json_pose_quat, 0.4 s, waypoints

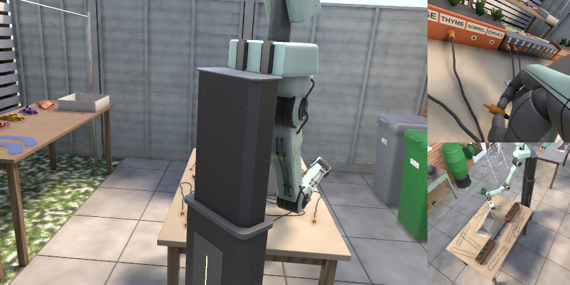R 519 276 37, -12 -2 -99, -12 99 0, 1, tips 22 41 128, 24 69 130, 8 54 77, -13 51 68. Base. Camera -731 -655 803, 62 73 -30, 77 -63 5
{"arm": {"position": [0.519, 0.276, 0.037], "rotation": [0.061, 0.061, -0.996, 0.006], "gripper": 0.001, "thumb": [0.022, 0.041, 0.128], "index": [0.024, 0.069, 0.130], "middle": [0.008, 0.054, 0.077], "ring": [-0.013, 0.051, 0.068]}, "base": [0.000, 0.000, 0.000]}

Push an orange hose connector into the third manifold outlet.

{"arm": {"position": [0.511, 0.279, 0.042], "rotation": [0.063, 0.043, -0.997, 0.009], "gripper": 0.000, "thumb": [0.023, 0.048, 0.124], "index": [0.025, 0.062, 0.127], "middle": [0.008, 0.053, 0.077], "ring": [-0.013, 0.052, 0.068]}}
